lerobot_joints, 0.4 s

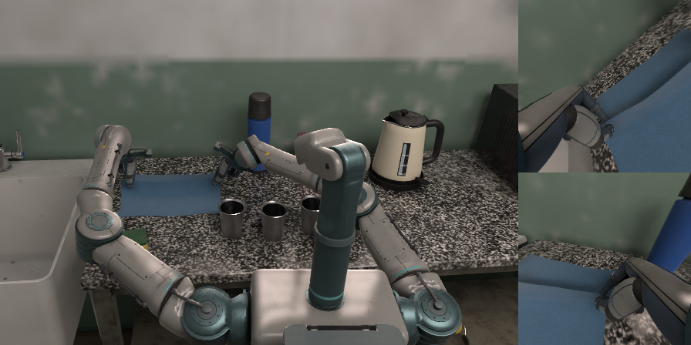R joints 109 -13 69 40 89 52 -122, 685 226 42, 2 53 -85, 100 -6 -2, 0, tips 16 37 122, 17 52 120, 7 34 78, -8 30 70, -17 31 62. L joints 116 59 70 58 -61 -73 23, 664 477 42, -1 0 -100, -100 -8 1, 0, tips 15 -38 121, 17 -53 120, 7 -33 72, -8 -29 66, -17 -31 58. Torso joints 623. Camera -552 155 804, 86 -4 -51, -3 -100 3
{"right_j1.pos": 108.6, "right_j2.pos": -12.6, "right_j3.pos": 68.6, "right_j4.pos": 40.3, "right_j5.pos": 89.4, "right_j6.pos": 52.1, "right_j7.pos": -122.3, "right_grip.pos": 0, "right_thumb_x.pos": 16.1, "right_thumb_y.pos": 36.7, "right_thumb_z.pos": 121.6, "right_index_x.pos": 17.4, "right_index_y.pos": 52.0, "right_index_z.pos": 119.8, "right_middle_x.pos": 6.6, "right_middle_y.pos": 33.8, "right_middle_z.pos": 77.8, "right_ring_x.pos": -8.2, "right_ring_y.pos": 29.6, "right_ring_z.pos": 70.0, "right_little_x.pos": -17.2, "right_little_y.pos": 30.9, "right_little_z.pos": 62.3, "left_j1.pos": 115.7, "left_j2.pos": 59.0, "left_j3.pos": 69.5, "left_j4.pos": 58.4, "left_j5.pos": -61.2, "left_j6.pos": -73.2, "left_j7.pos": 23.1, "left_grip.pos": 0, "left_thumb_x.pos": 15.1, "left_thumb_y.pos": -37.9, "left_thumb_z.pos": 120.9, "left_index_x.pos": 17.2, "left_index_y.pos": -52.9, "left_index_z.pos": 120.2, "left_middle_x.pos": 6.6, "left_middle_y.pos": -32.8, "left_middle_z.pos": 72.4, "left_ring_x.pos": -7.6, "left_ring_y.pos": -28.8, "left_ring_z.pos": 65.8, "left_little_x.pos": -16.5, "left_little_y.pos": -30.9, "left_little_z.pos": 57.9, "t1.pos": 622.6}

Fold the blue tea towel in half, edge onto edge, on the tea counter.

{"right_j1.pos": 109.4, "right_j2.pos": -13.0, "right_j3.pos": 69.3, "right_j4.pos": 39.0, "right_j5.pos": 90.0, "right_j6.pos": 53.6, "right_j7.pos": -124.0, "right_grip.pos": 0, "right_thumb_x.pos": 15.6, "right_thumb_y.pos": 40.7, "right_thumb_z.pos": 120.4, "right_index_x.pos": 18.3, "right_index_y.pos": 46.7, "right_index_z.pos": 117.9, "right_middle_x.pos": 6.6, "right_middle_y.pos": 34.0, "right_middle_z.pos": 77.9, "right_ring_x.pos": -7.9, "right_ring_y.pos": 29.5, "right_ring_z.pos": 68.6, "right_little_x.pos": -16.7, "right_little_y.pos": 31.2, "right_little_z.pos": 62.6, "left_j1.pos": 116.7, "left_j2.pos": 58.1, "left_j3.pos": 69.6, "left_j4.pos": 57.0, "left_j5.pos": -60.1, "left_j6.pos": -74.8, "left_j7.pos": 23.1, "left_grip.pos": 0, "left_thumb_x.pos": 15.3, "left_thumb_y.pos": -43.2, "left_thumb_z.pos": 119.1, "left_index_x.pos": 18.0, "left_index_y.pos": -46.0, "left_index_z.pos": 117.5, "left_middle_x.pos": 6.6, "left_middle_y.pos": -32.9, "left_middle_z.pos": 72.4, "left_ring_x.pos": -7.8, "left_ring_y.pos": -29.1, "left_ring_z.pos": 64.4, "left_little_x.pos": -16.3, "left_little_y.pos": -31.0, "left_little_z.pos": 58.1, "t1.pos": 622.5}
